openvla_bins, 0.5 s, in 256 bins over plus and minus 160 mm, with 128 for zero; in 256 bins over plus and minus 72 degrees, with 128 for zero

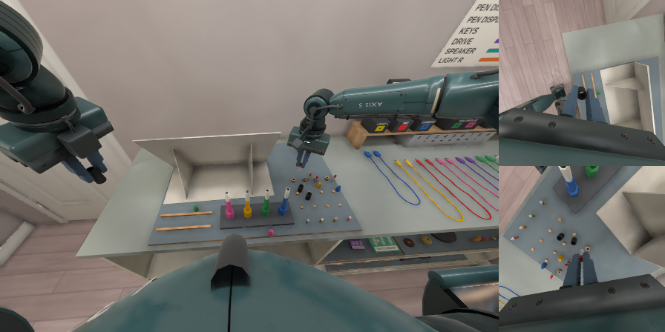R 176 -10 568, 0 70 72, -90 -31 31, 7. L -294 9 312, -24 61 75, 35 -67 66, 16. Base. Head -4 46. Camera 557, 0 -70 -71

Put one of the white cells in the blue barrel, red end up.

93 144 55 128 128 128 9 128 128 128 128 128 128 0 128 128 128 128 128
